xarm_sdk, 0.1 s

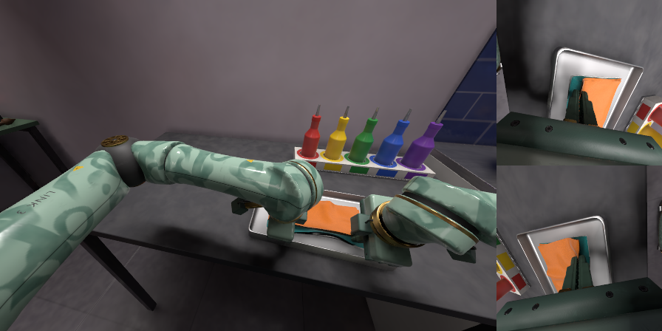R 494 -186 882, 43 -2 -90, -90 5 -43, 2. L 501 -9 882, 42 -2 -91, 90 -5 43, 4. Base. Camera 226 17 1233, 81 16 -57, 20 -98 0
right.set_servo_cartesian([493.5, -186.0, 882.2, -154.6, 0.1, -93.4])
right.set_gripper_position(16)
left.set_servo_cartesian([500.9, -9.3, 881.8, 154.8, 0.0, 86.7])
left.set_gripper_position(28)
base.move(0.0, 0.0, 0.0)

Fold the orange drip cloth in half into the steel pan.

right.set_servo_cartesian([493.2, -186.2, 882.6, -154.5, -0.3, -93.4])
right.set_gripper_position(132)
left.set_servo_cartesian([501.0, -8.3, 882.7, 154.9, 0.0, 86.8])
left.set_gripper_position(58)
base.move(0.0, -0.2, 0.0)
